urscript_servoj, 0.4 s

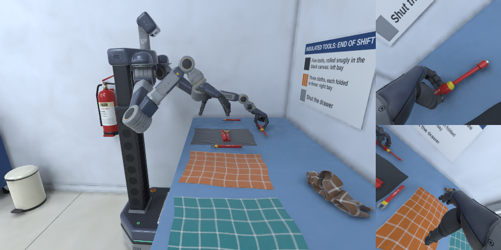R joints 78 61 -54 114 61 -97 15, 432 -360 1067, 0 0 -100, 100 0 0, 96, tips 15 -12 123, 21 106 124, 4 106 125, -13 107 122, -28 104 102. L joints -18 66 58 21 -51 -36 -2, 762 116 844, 9 0 -100, -100 0 -9, 18, tips 15 -28 124, 24 -61 125, 6 -61 125, -10 -40 60, -21 -40 54. Torso joints 603. Base. Camera 420 -1226 1282, -12 95 -30, 99 11 -4
servoj([1.3688, 1.0727, -0.9361, 1.9965, 1.0641, -1.6870, 0.2549]) # right
rq_move(0) # right
set_thumb([0.015, -0.012, 0.123]) # right
set_index([0.021, 0.106, 0.124]) # right
set_middle([0.004, 0.106, 0.125]) # right
set_ring([-0.013, 0.107, 0.122]) # right
set_little([-0.028, 0.104, 0.102]) # right
servoj([-0.3066, 1.1497, 1.0121, 0.3740, -0.8860, -0.6279, -0.0344]) # left
rq_move(207) # left
set_thumb([0.015, -0.028, 0.124]) # left
set_index([0.024, -0.061, 0.125]) # left
set_middle([0.006, -0.061, 0.125]) # left
set_ring([-0.010, -0.040, 0.060]) # left
set_little([-0.021, -0.040, 0.054]) # left
set_torso([0.603])
set_base([0.000, 0.000, 0.0000])

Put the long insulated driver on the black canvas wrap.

servoj([1.3698, 1.0723, -0.9358, 1.9972, 1.0646, -1.6872, 0.2544]) # right
servoj([-0.3518, 1.1503, 1.0259, 0.4710, -0.8479, -0.6841, -0.0889]) # left
rq_move(247) # left
set_thumb([0.018, -0.059, 0.112]) # left
set_index([0.021, -0.046, 0.119]) # left
set_middle([0.006, -0.047, 0.119]) # left
set_ring([-0.010, -0.041, 0.057]) # left
set_little([-0.021, -0.040, 0.052]) # left
set_base([0.000, 0.000, 0.0002])
